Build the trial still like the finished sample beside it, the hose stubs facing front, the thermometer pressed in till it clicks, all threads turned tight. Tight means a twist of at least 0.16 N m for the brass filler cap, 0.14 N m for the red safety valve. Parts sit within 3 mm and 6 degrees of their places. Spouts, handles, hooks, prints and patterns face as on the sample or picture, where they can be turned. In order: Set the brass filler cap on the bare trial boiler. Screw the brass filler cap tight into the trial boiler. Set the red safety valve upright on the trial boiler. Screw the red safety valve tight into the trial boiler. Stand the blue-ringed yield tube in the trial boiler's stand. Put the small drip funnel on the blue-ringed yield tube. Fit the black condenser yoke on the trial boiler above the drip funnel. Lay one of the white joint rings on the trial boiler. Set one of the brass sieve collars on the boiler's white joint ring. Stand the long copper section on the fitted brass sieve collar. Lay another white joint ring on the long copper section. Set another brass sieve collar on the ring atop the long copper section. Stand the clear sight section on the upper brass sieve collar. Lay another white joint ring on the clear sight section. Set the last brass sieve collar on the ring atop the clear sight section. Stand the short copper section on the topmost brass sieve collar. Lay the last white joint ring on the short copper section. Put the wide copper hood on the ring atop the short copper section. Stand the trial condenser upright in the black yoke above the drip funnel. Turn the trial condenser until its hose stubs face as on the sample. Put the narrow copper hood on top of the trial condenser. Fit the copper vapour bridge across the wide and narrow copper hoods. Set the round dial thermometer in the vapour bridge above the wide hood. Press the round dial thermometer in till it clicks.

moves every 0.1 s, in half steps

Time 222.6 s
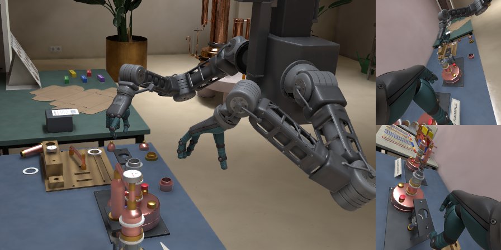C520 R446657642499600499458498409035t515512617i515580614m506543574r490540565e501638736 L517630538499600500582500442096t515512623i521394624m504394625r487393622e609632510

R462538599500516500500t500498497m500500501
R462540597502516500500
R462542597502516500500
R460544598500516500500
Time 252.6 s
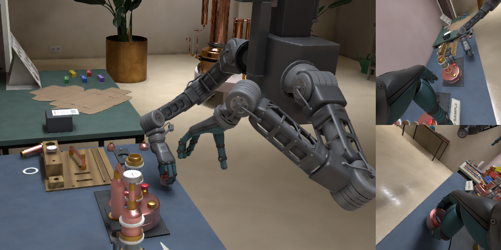C520 R488703653499600500549501413040t515520624i524575625m506574625r490542557e520644747 L517630538499600500582500442096t515512623i521394624m504394625r487393622e609631510

hold
hold
R498488492
R493476484
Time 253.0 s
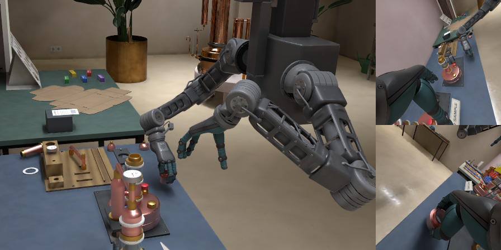C520 R488702652499600500549500413040t515520624i524575625m506574625r490543556e520644747 L517630538499600500582500442096t515512623i521394624m504394625r487393622e609631510

R487454468
R482438457
R478422447
R476414441
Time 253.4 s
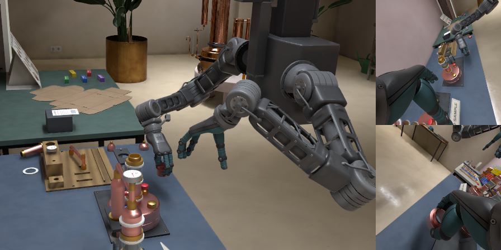C520 R484689643499600500549501413040t515520624i524575625m506574625r490543556e514645741 L517630538499600500582500442096t515512623i521394624m504394625r487393622e609631510

R476410437
R476410437500500498500
R476410435
R476410435
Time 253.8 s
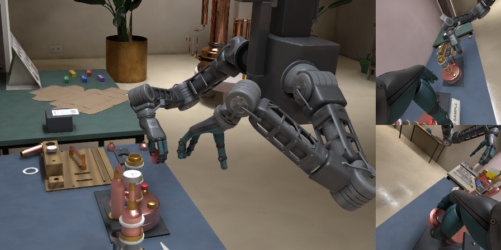C520 R479670629500600500549500413040t515520624i524575625m506574625r490543556e503646728 L517630538500600500582500442096t515512623i521394624m504394625r487393622e609631510

R478412433
R477416431
R475418427
R471422425498500500500
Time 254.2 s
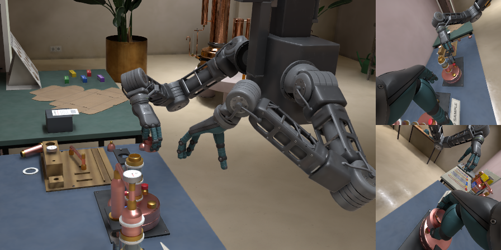C520 R475653615500600500549500413040t515520624i524575625m506574625r490543556e492642711 L517630538500600499582500442096t515512623i521394624m504394625r487393622e609631510

R467432419
R465444415
R463466413
R463486421498500500500
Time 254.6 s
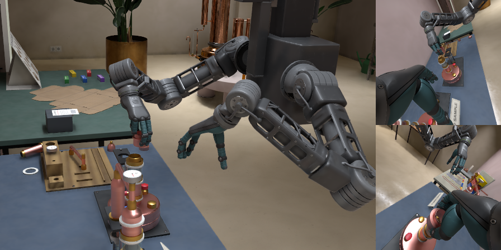C520 R467643598501600500549499413040t515520624i524575625m506574625r490543556e485634693 L517630538499600499582500442096t515512623i521394624m504394625r487393622e609631510

R472502443
R483508465t502517497
R491506484
R498502496500500500500
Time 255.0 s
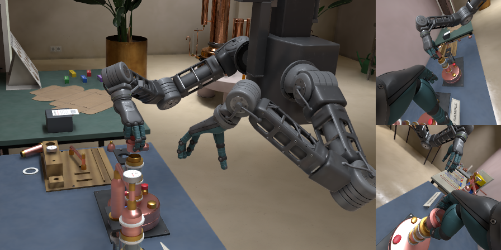C520 R464644591501600499549499413040t515520624i524575625m506574625r490543556e484631685 L517630538499600500582500442096t515512623i521394624m504394625r487393622e609631510

hold
hold
R500510500
R500520500
R500526500
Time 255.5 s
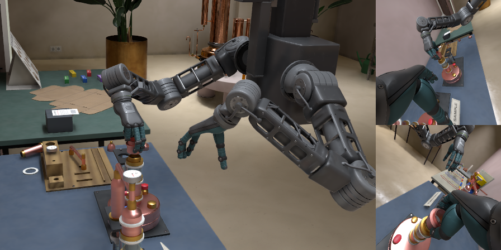C520 R464647591501600499549499413040t516520624i524575626m506574625r490543556e484632685 L517630538499600500582500442096t515512623i521394624m504394625r487393622e609631510

R500522500
R500520500
R500518500
R500518500
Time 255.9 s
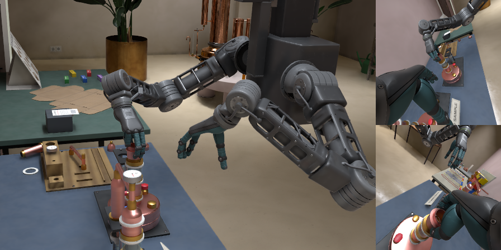C520 R464651591501600499549499413040t516520624i524575626m506574625r490543556e486634686 L517630538499600500582500442096t515512623i521394624m504394625r487393622e609631510

R500516500
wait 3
R500502500t501512498i500493499m500494499
Rt500504500i500498500m500498500
Rt500499500i500501500m500501500
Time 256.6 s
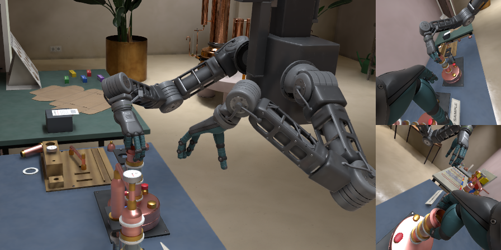C520 R464653591501600499549499413041t516519625i524576626m506575625r490543556e486634686 L517630538499600500582500442096t515512623i521394624m504394625r487393622e609631510

Rt500497500i499503500m500503500
Rt500495500i500505500m500505500
Rt500489500i500510500m500511500r500498504
Rt500491500i500507500m500508500r500497506
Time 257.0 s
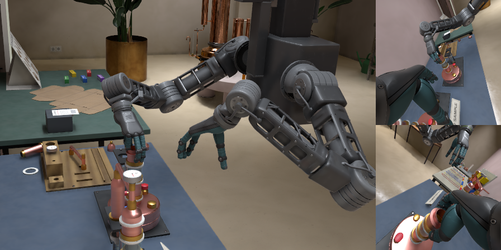C520 R464653591501600499549499413058t515511625i524584626m506583625r490541558e486634686 L517630538499600500582500442096t515512623i521394624m504394625r487393622e609631510

Rr500498507
Rr500500506
Rr500500504
R500498500
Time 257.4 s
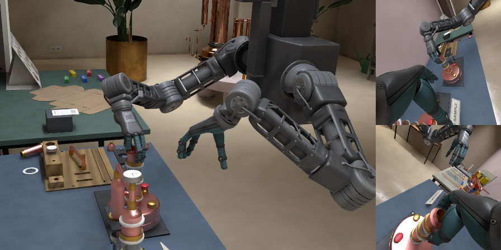C520 R464653591501600499549499413063t515508624i524586626m506585625r490540565e486634686 L517630538499600500582500442096t515512623i521394624m504394625r487393622e609631510

R500490500r500500501
R500478500
R500458500
R498444500
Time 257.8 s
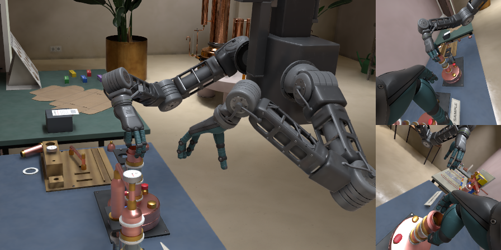C520 R464647591501600499549499413063t515508624i524586626m506585625r490540566e485633685 L517630538499600500582500442096t515512623i521394624m504394625r487393622e609631510

R494442504
R488450510
R475462527
R461472541
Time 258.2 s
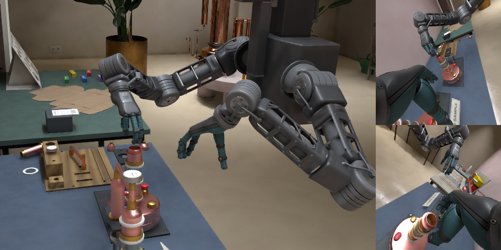C520 R461638595501600499549499413063t515508624i524586626m506585625r490540566e482628685 L517630538499600500582500442096t515512623i521394624m504394625r487393622e609631510

R454480554
R452482554
R463486541
R475490525
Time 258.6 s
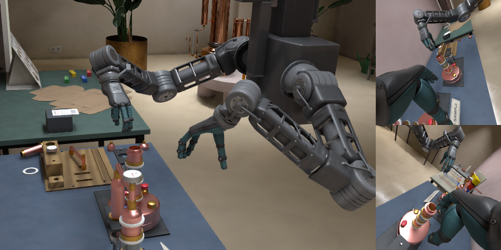C520 R452634604501600499549498413063t515508624i524586626m506585625r490540566e480625690 L517630538499600500582500442096t515512623i521394624m504394625r487393622e609631510

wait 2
R500500500
R500500500
hold
R500500502 B500500501
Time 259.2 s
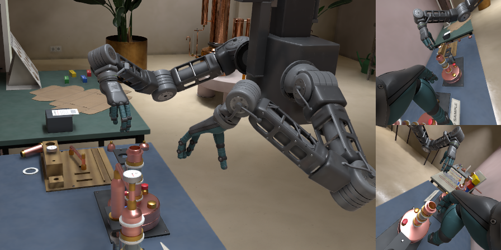C520 R451634605501600499549499413063t515508624i524586626m506585625r490540566e480625691 L517630538499600500582500442096t515512623i521394624m504394625r487393622e609631510

R500500504500502500500 B500499503
R498500506 B500498505
R498502510500502500500 B500498507
R496500512500504500500 B500498508
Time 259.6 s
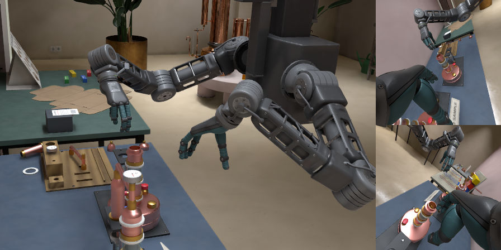C520 R451634605501600499549499413063t515508624i524586626m506585625r490540566e479625691 L519630537499600500582500443096t515512623i521394624m504394625r487393622e610631511

R497500514500506500500 B500497510
R497500516500506500500 B500496513
R495500520500506500500 B500495515
R495500520500506500500 B500495516
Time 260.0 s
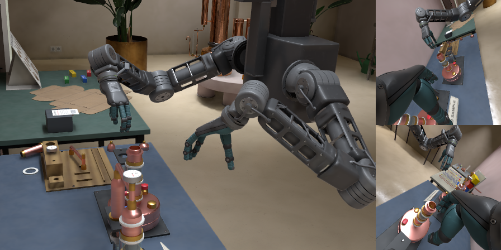C520 R451634605501600499548499412063t515508624i524586626m506585625r490540566e477626692 L522630536499600500585500447096t515512623i521394624m504394625r487393622e614632513

R495500522500506500500 B500495517
R495500524500508500500 B499495519
R493500526500508500500 B499494520
R493500528500508500500 B500493521
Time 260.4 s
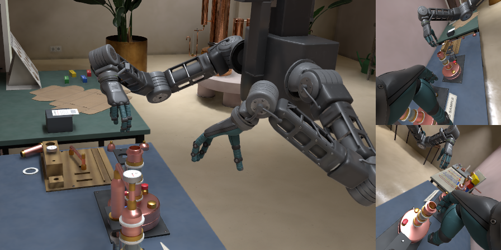C520 R451634605501600499548499412063t515508624i524586626m506585625r490540566e475627693 L527630535500600500587500451096t515512623i521394624m504394625r487393622e620632517

R491500528500508500500 B500493522
R491500530500510500500 B499493524
R493502530500510498500 B499493525
R491500532500510500500 B499492525
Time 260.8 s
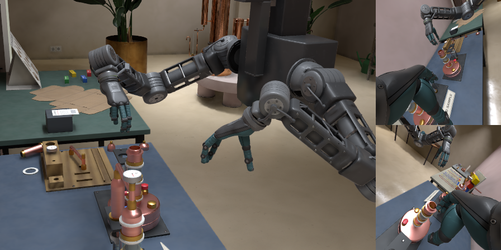C520 R451634605502600499548498413063t515508624i524586626m506585625r490540566e471629695 L534630535500600500590500457096t515512623i521394624m504394625r487393622e628632523

R489498530500510500500 B498492525
R489498532500510500500 B498492525
R491502532500510500500 B499493526
R489502532500510500500 B499493526
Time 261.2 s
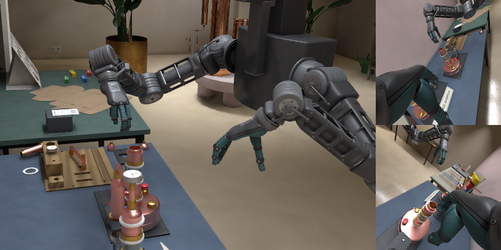C520 R451634605501600499548498413063t515508624i524586626m506585625r490540566e467630696 L541630535499600500593500464096t515512623i521394624m504394625r487393622e635632530

R489498530500510500500 B498493525
R489500532502510500500 B498492525
R489502532502510500500 B498492525
R487500528500510500500 B498493524
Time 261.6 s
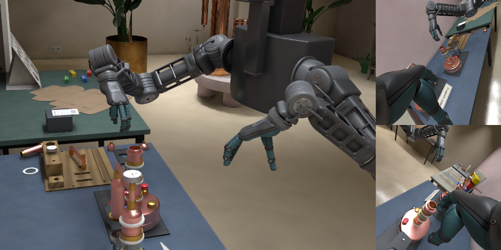C520 R451634606501600499548499413063t515508624i524586626m506585625r490540566e463630697 L548630535499600500596500471096t515512623i521394624m504394625r487393622e643632537

R489500526500510500500 B498494523
R491500526500508500500 B498494522
R491500524500508500500 B497494521
R491500524500508500500 B498494519
